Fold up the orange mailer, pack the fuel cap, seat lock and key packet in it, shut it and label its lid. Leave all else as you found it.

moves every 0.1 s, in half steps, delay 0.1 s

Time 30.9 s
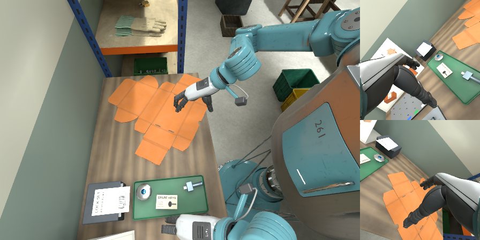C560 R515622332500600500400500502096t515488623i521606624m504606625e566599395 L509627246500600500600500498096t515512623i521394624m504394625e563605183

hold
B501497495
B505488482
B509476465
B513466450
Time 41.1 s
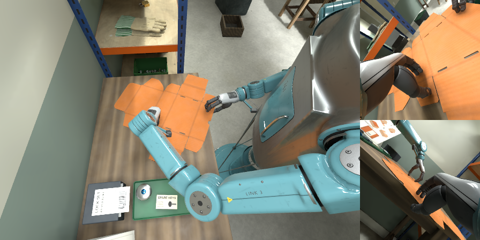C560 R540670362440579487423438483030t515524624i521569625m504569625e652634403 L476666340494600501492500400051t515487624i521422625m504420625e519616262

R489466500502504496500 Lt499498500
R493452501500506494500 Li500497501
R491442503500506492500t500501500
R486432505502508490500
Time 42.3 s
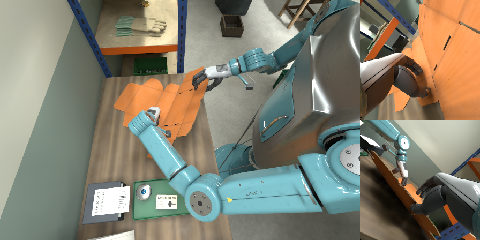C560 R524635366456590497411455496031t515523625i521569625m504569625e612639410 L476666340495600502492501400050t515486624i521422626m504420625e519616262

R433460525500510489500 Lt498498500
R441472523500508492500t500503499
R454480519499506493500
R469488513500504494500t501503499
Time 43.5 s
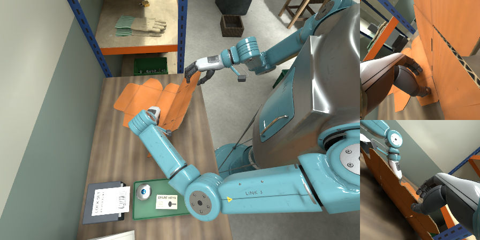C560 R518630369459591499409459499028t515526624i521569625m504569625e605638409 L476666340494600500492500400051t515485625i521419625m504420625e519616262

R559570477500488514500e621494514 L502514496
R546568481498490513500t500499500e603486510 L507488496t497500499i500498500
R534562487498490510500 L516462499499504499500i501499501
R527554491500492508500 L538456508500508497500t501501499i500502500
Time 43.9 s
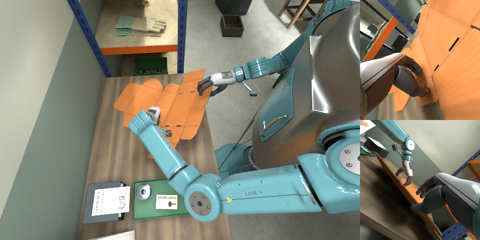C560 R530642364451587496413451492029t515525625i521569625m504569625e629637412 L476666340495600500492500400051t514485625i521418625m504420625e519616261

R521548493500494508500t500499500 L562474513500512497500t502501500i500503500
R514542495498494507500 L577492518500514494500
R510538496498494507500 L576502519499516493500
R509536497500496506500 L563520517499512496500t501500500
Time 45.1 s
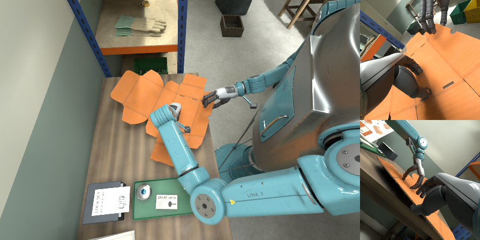C560 R537661362443582490420442486033t515521625i521569625m504569625e645634410 L498666345500600501478500402052t516487624i521422625m504420625e523621260

Rt499507499 Lt499497501
hold
R487492501502502487500t500507499 Li501498501
R467486503507504463500t500507499 Lt499497500
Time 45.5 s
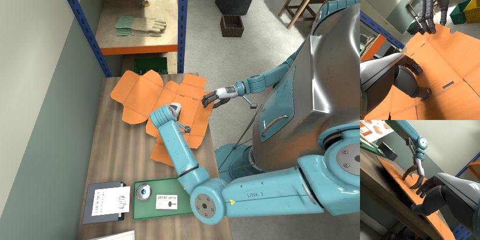C560 R537660362443582490420442486032t515522624i521569625m504569625e645634410 L498666345499600500478500402051t516487625i521422625m504420625e523621260

R456480506508504451500
R455474507508502456500t500507499 Lt499497500
R457474510505504465500t500507499 Li501497500
R454478513504506469500
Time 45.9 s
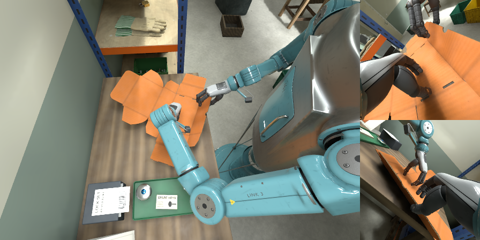C560 R530657363467594495407466486031t515523624i521569625m504569625e624637414 L498666345499600500478500402051t516486625i521421626m504420625e523621260

R450486514504506472500t500508499 Lt498496500
R449492516502504473500
R450500514502504473500
R453508514503504475500t500508499e425484491
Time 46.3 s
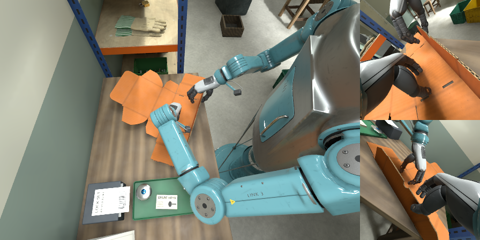C560 R522654365486599498402486489031t515524625i521569625m504569625e605637412 L498666345499600500478500402051t515486625i521420625m504420625e523621260

R457512513503504477500 Lt498497499
R463516513502504479500
R467516512500504483500 Li501499500
R474516511500504486500
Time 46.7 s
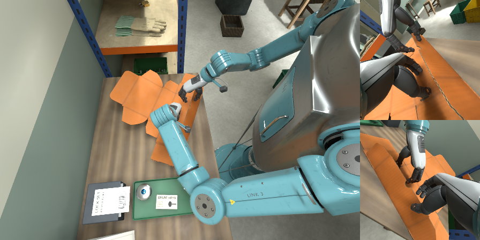C560 R514656368503600500400503492029t515525625i521569625m504569625e592634410 L498666345499600500478500402051t515486624i521420625m504420625e523621260

R481516507500504489500
R487512504500502492500t500505498 Li501500500
R500496506501502499500 Li501500501m500500501
R517470509501502504500t500504498
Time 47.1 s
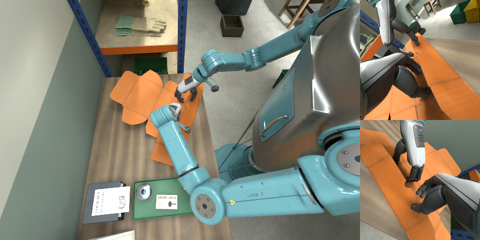C560 R511659369511599500401511494028t515526625i521569625m504569625e587632408 L498667345499600500478500402051t515486624i521420625m504420625e523621260

R527452511501502510500t499503499 Lt498496501
R532444511498504513500t499501500 Li501500501
R528450518493506510500t499500500
R519458529489510505500t499498501
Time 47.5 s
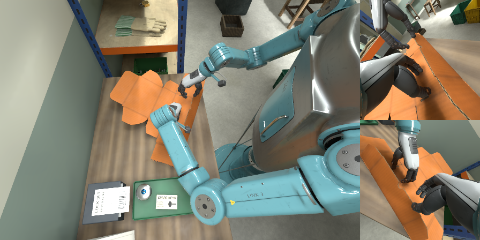C560 R516650370505600500400505496026t515528623i521569625m504569625e590632410 L498666345500600501478501402050t515485624i521420626m504421625e523621260

R504470545479518501500t500496501 Li501500500
R491484561466524496500
R483494575459528495500 Lt499498500
R477498580456530495500
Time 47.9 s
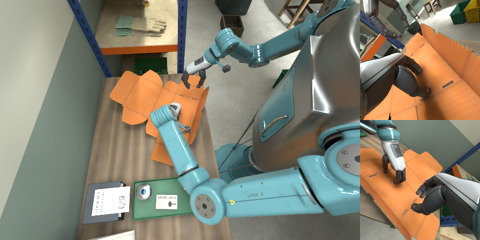C560 R517643378502599484400503507028t515526624i521569625m504569625e595632414 L498666345499600500478500402050t515485625i521420626m504421626e523621260

R475502579453532495500 Lt499498499
R473506576452534496500
R470510564455534499500t500499500
R468516550459532503500
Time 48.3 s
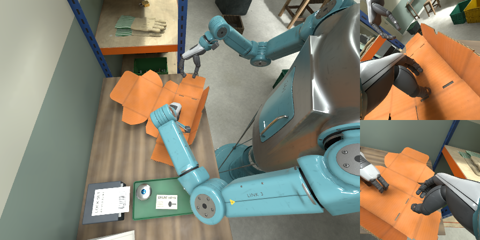C560 R512642393499588452405513527029t515525624i521569625m504569625e599633417 L498666345499600501478501402050t515486624i522421626m504421625e523621260

R465522539460532505500
R461526532460536507500
R458528526460538510500 Li500500499m499499500
R458530523460538510500 Lt499497500
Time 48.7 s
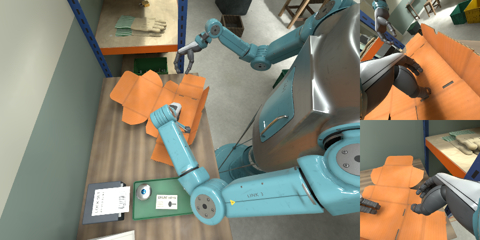C560 R504645401482569430413522544030t515524624i521569625m504569625e600635412 L498666345500600501478501402050t515486624i522421626m504421625e523621260

R458528523462536509500
R457530522462536509500e499510473 Li500501500m500499500
R466524516469530508500e503506489
R484512509484516504500 Lt500497501
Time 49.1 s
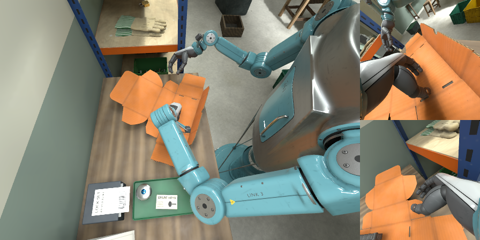C560 R496649405461548421423530556030t515524624i521569625m504569625e600638405 L498667345499600500478500402051t514486624i521420625m503421625e523621260

Li500501501
R497500500 Lm501499501
hold
R497506500t500497500i500504500m500504500 L502522496500500500500
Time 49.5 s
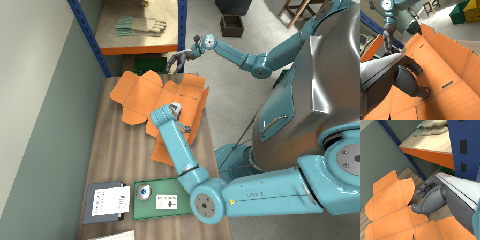C560 R492651407452538421428534561030t515524624i521569625m504569625e600639404 L498666345499600500478500402050t514486625i521421625m504420625e523621260

R496530493500498500500t500491500i500509500m500509500 L502522496501498510500
R492554486500496500500t500488500i500512500m500512500e501500499 L504524496504498518500
R484548474e498498504 L504524496504498524500t501497500
R475526465e490498498 L504524496504496527500m500501500
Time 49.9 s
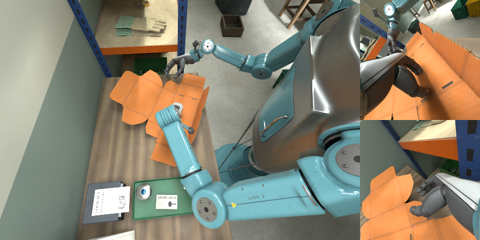C560 R491658404453538420427534559048t515516624i521579625m504579625e600639404 L498666345490600503479500402051t514486625i522422625m504420626e524622258

R470514460e485498495 L504526496504496527500i499499501
R467510457e483496497 L502526496502496526500t502496499i499497501
R467510457e482494501 L502528496499496525500i499496501
R471506458500498500500e483494502 L499528496499496525500i500494501
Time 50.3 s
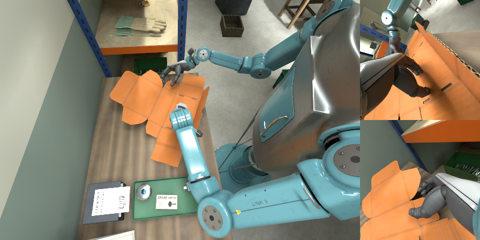C560 R486661395453538420427534559054t515512624i521582625m504582625e598638404 L499666346472596507481502402047t514484624i521425625m504421626e528625253

R491488467503488503500e494494514 L496528493498496516500t502499500
R515470478506480506500 Lt501500500i501494501
R533466488505474509500 L494526494
R543472490505472509500 Lt501502500i502494501
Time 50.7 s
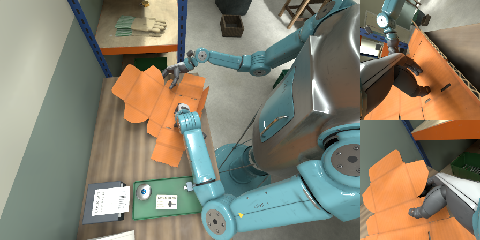C560 R486657389460539417421531553055t515512624i521582625m504582625e597637406 L499666346463593509482503402047t515483624i520423625m504421626e531626251

R548484490505472509500
R551490490504472510500 Lt501503500
R553494491504472510500 Lt501503501i502493501
R554494490505476511500 Lt501504501i503493501
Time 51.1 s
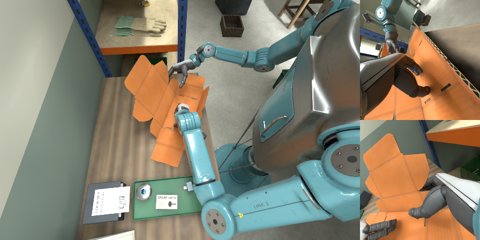C560 R497653387474540412410523537056t515512624i521584625m504582625e603636412 L499666346463593510482503402047t515483624i520423625m504421626e531626251

R555498489504484513500i500496500 Li503492501
R557506484503494511500i500496501
R556516483504498510500i500496501m500496500 L494526494493500501500t501505500
R550522483503500509500m500495500 Li503491501
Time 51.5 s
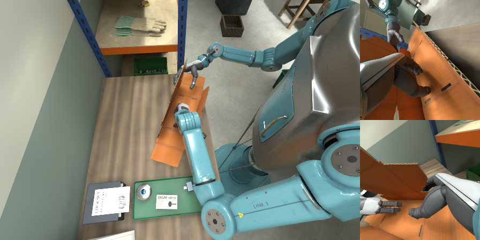C560 R508653385479540411405514529057t515512624i521582625m504586625e613637414 L499666346463593509482503402047t515484624i521422625m504421626e531626251

R530518491i500500499m499493500
R510512496i500500499m499490499
R484502504499498493500m498488499 L494528494
R464496512497500489500m499487499 Lt500501501
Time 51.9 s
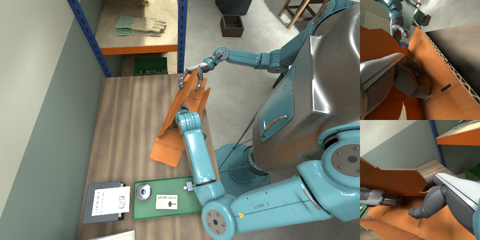C560 R514654383476541412405509530058t515512624i521581625m505588626e620638412 L499666346463592510482503402052t516487624i522422625m504421626e531626250

R453502523495502486500m499488499 Li502491502
R453514528495504486500m499492499 L494528494492498497500t500500501i501491502
R461526534497508489500 L493526496490498490500i501491501
R471534536502512493500m500498499 L492526497489498483500
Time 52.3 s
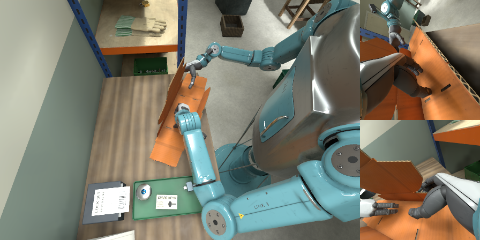C560 R505655387479540411406517530052t515512624i521581625m504577625e611637414 L499666346464593510482503402052t515487625i521422626m504421626e531626250

R482536533513514502500i500501500m500499500 L490526498488500478500
R489532527521512510500m500501500 L490524498488500478500t500500499i502491500
R494532522526508516500m500503500 L492524497488500478500
R494530522525508518500m501505500 L492522497491498479500t500499499
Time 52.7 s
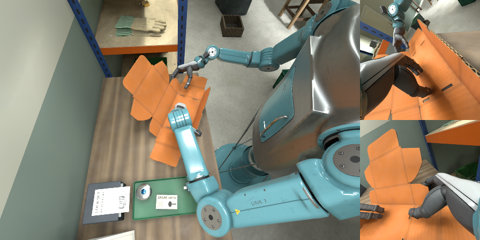C560 R502662394470548417409511539052t515512624i521582625m503576625e610637413 L499666346478597506482502402051t515487625i521421626m504421626e528624253

R495520515517506512500m501505501 Li502492500
hold
L500522497494500500500i501493499
hold
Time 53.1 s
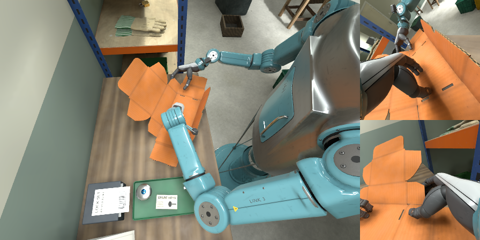C560 R501665396464553423409500542055t515512624i521582625m504581625e612638412 L498666346486599505482502402052t516486624i522419626m504421626e526623255

Li500494500
hold
Lt500499501
R497504500 L499520499t500499501i500495501
hold
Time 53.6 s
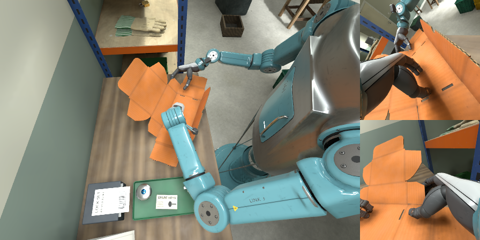C560 R501665396464553423409500543055t515512624i521582625m504581626e612638412 L498666346486599504482501402052t515486624i521419625m504421626e526623256

hold
Lt500498500i501495500
Li501495501
hold
R510494499500502500500t500506500i500495500m500495500 Li500496501
R530480497501508501500
R546474487501510504500i500499500m500495500
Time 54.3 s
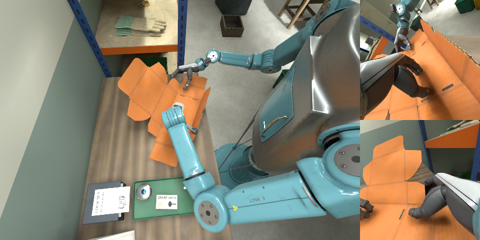C560 R502665396464553424410500543054t515513624i521582625m504581626e612638412 L498666346486599504482501402051t515487625i521420626m504421626e526623256

R549480473501508504500t501500500i499500500m500499500 Lt500497500
R541488459501508504500t501507499i500494499m500498499
R527492447501508504500t501518497i500485498m500495498 Li501496500
R507494441501508504500t502529492i500478496m500491497 Lt501497500
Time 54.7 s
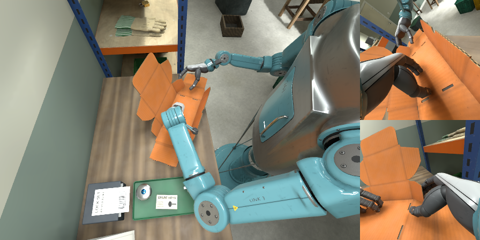C560 R511661391457553427413497549046t515518624i521581625m504576625e625640407 L499666346486599504482501402052t515487625i521420626m504421626e526623256

R487494440501506504500t502523494
R472496444503506503500t499487503i500505502m500503502 Lt501496500
R459504454503506503500i500514504e470510462
R451516463503508503500i500517504e464504488
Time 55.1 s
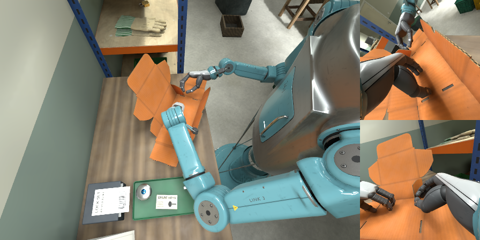C560 R511659381452553430416494553007t517543618i521561622m504568623e626644394 L498666346486599504482501402052t515487625i521420625m504421626e526623256

R448526475504508504500i500511501e460500502
R459524483i500502500e467500501 Li500498501
R479514492501502501500i500497499e482500501
R504500504499500499500i500495499m499502500
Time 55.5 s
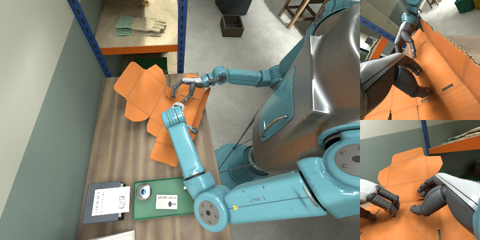C560 R501663373447553434419490558042t515520625i521579626m505573625e618644393 L498666346486599504482501402051t515486625i521420625m504421626e526623256

R528486515497496497500 Lt501496499
R546480528496492496500
R551484540496490496500 Li500498500
R548492556499490493500
